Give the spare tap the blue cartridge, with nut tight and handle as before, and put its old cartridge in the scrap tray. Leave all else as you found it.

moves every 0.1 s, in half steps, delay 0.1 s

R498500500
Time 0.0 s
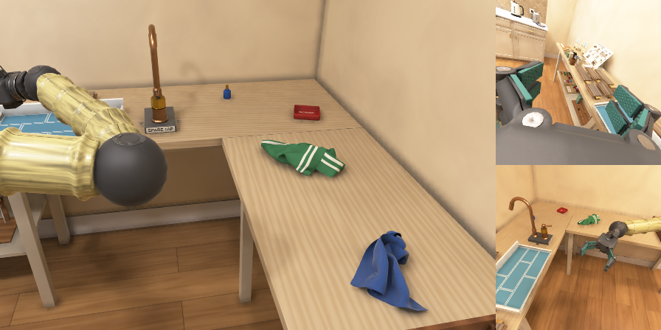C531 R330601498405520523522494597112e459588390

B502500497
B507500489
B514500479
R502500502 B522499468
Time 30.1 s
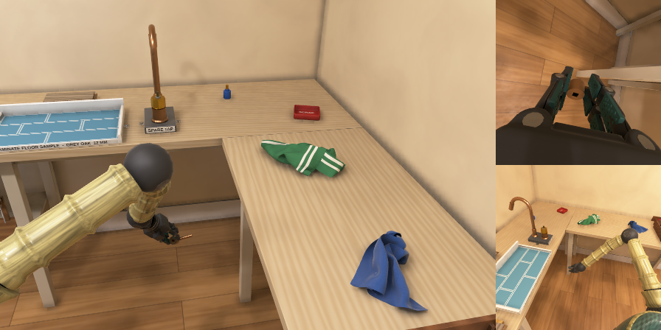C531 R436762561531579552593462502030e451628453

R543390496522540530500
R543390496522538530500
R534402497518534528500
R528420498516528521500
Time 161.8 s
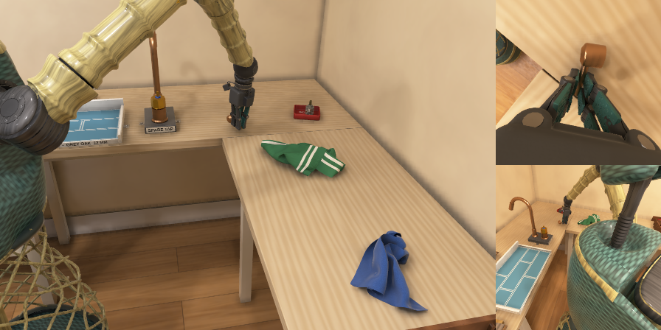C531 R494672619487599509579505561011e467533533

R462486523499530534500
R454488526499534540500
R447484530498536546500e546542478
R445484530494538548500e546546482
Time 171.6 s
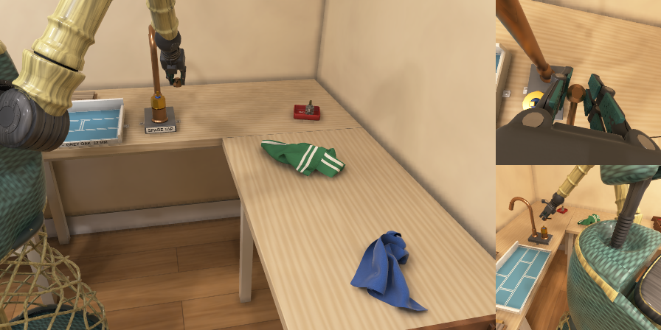C531 R433636635497578562600500504030e437501522

R427496462504478500500
R452502476502486500500
R471502488500492500500
R484502495500496500500
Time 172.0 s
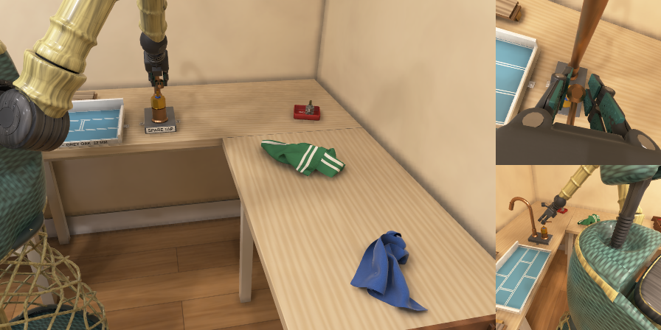C531 R419636628488577563598500519030e442500515

R492500497
R498500498500498500500
hold
hold
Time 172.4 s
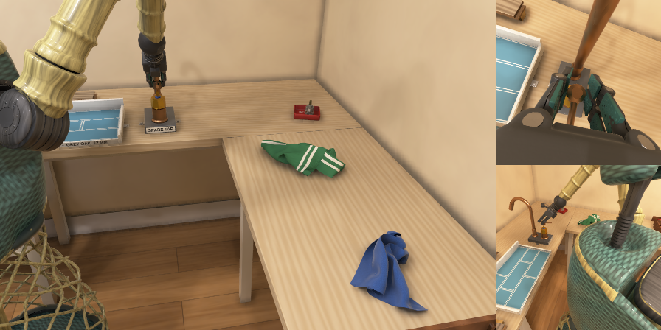C531 R418636627487577563598500521030e443500515

R498498500
hold
hold
hold
R498510500500502500500
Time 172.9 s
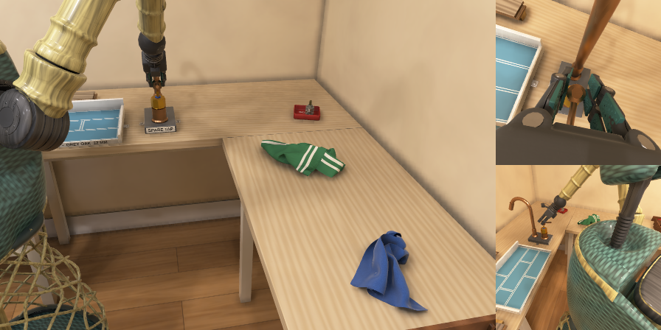C531 R418636627487577563598500521030e443500515

R498518500
R498520500
R498518500
R498516500
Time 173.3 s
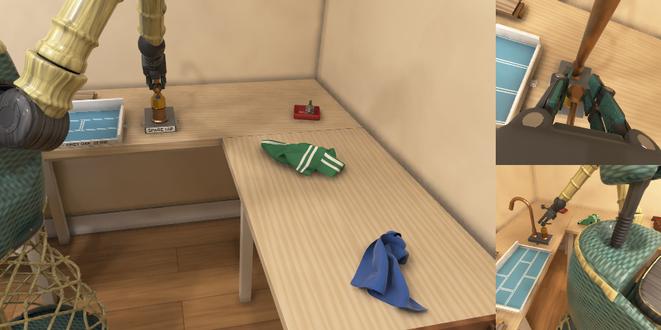C531 R417639627487577563598500520030e444503517

R500514500
R500510500
hold
hold
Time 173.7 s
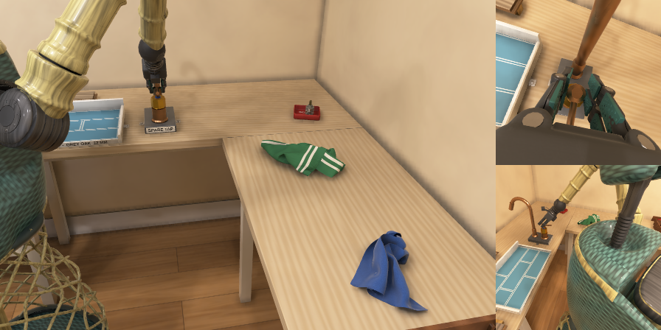C531 R417642627487577563598500520030e446504519

hold
hold
R500506500
R500512502
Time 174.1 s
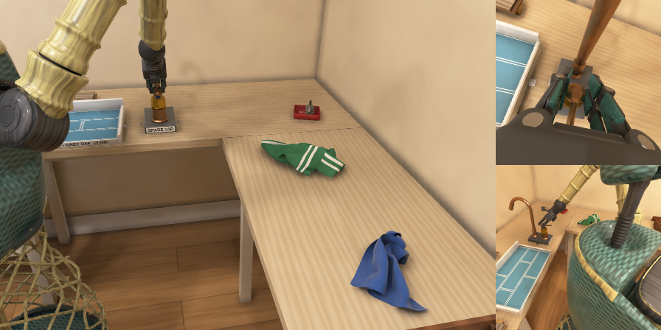C531 R417642627487577563598500520030e446505519

R500514502
R498518504
R498526504
R498530506
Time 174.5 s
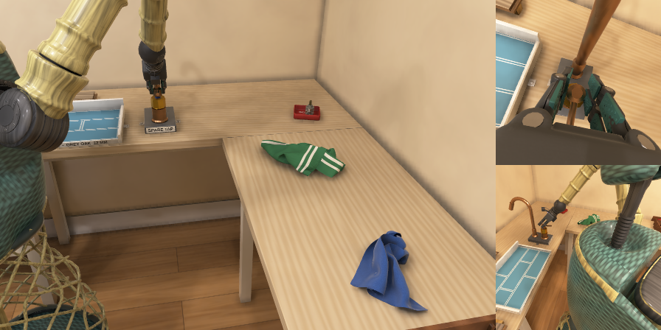C531 R417643627488576563598499520030e447505520

R500530506
hold
hold
R500522504
R500512502
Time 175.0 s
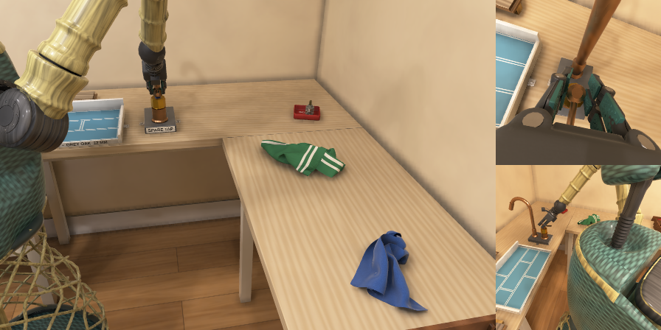C531 R417643627487576563598500520031e447506520

R500504500
R500496500
hold
R498494500
hold
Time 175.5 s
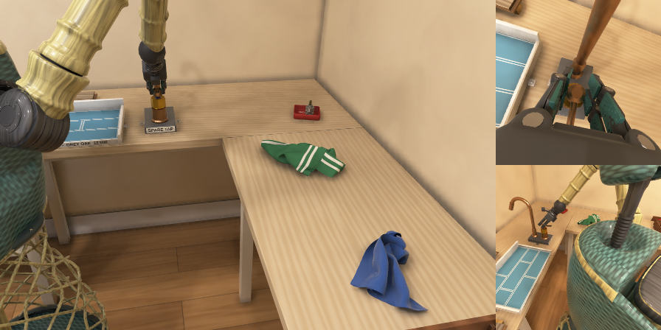C531 R417643627487576563598500520030e447505519

hold
R500494500500500500529
hold
R500496498
R498502498
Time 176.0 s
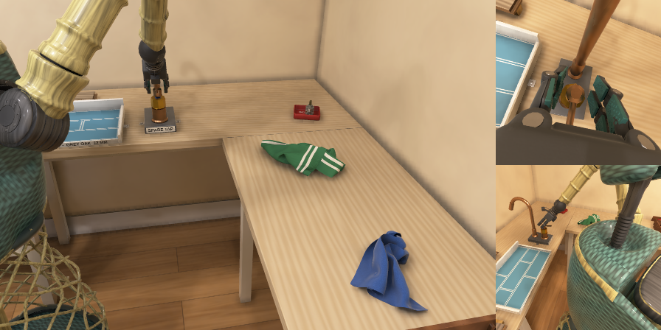C531 R417642627487576563598500520060e447505519

hold
hold
hold
hold
R501484490
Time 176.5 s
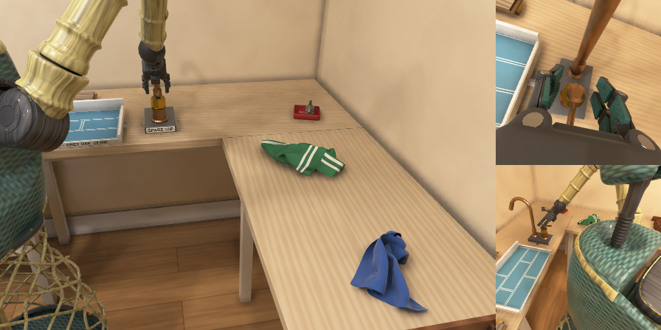C531 R417642627487576563598500520060e447505519

R504464480500500500504
R505448466
R508440456500500500514
R511440443
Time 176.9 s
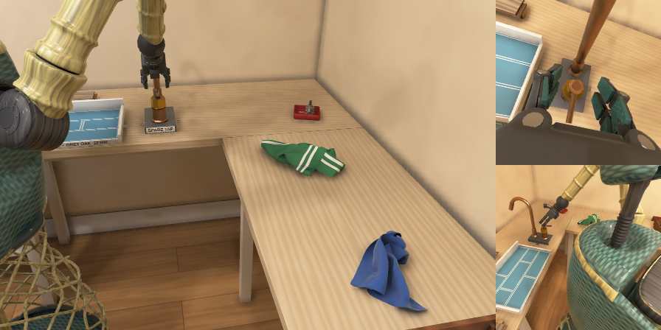C531 R418634622487576563598500520067e445500512

R514446433498500500512
R512454433
R511462443500500500505
R507474460
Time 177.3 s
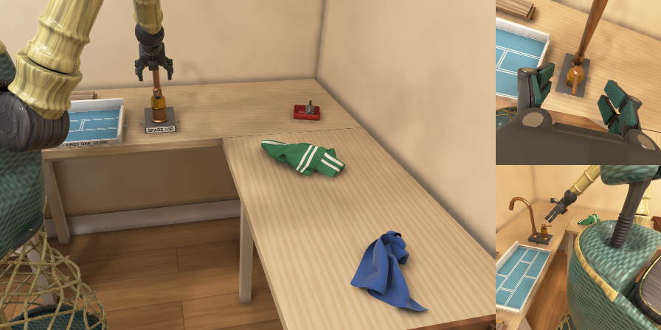C531 R421623608487576563598500520089e441492493

R504486476
R501494490
R500498496
hold
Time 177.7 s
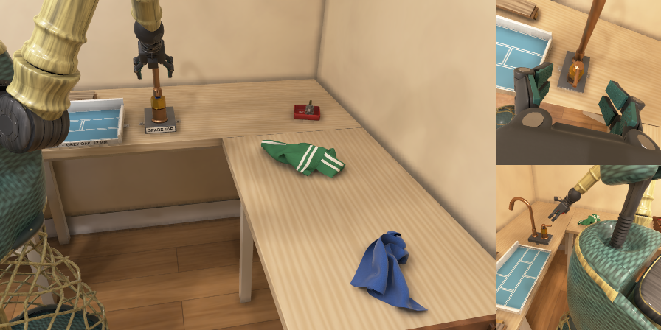C531 R422620603487576563598500520091e441489484

hold
hold
hold
hold
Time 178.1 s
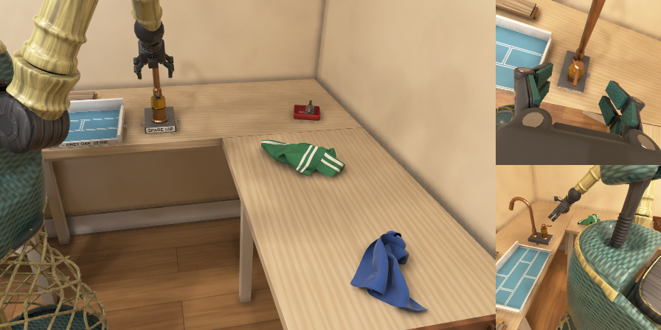C531 R422620603487576563598500520091e440489484

hold
hold
hold
hold
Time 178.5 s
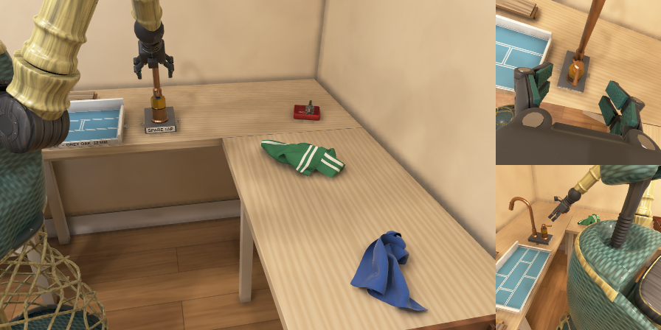C531 R422620603487576563598500520091e440489484

done
